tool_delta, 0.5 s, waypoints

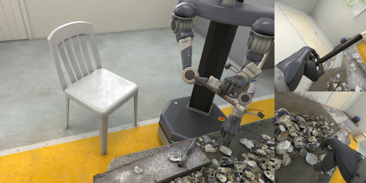R 543 927 797, 6 100 -7, -66 -1 -75, 62, tips 15 8 124, 24 86 125, 6 85 125, -10 40 66, -21 39 60. L 402 632 796, -55 69 -46, 53 72 45, 2, tips 19 -37 105, 18 -62 107, 6 -45 63, -10 -43 56, -22 -42 50. Camera 1021, 3 61 79, 100 -5 0

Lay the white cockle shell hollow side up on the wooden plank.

R497498579500500496501t500499500i500500500m500500500r500500501l500500500 L500500499500500500499t501481488i505520487m500500500r500501500l500500500
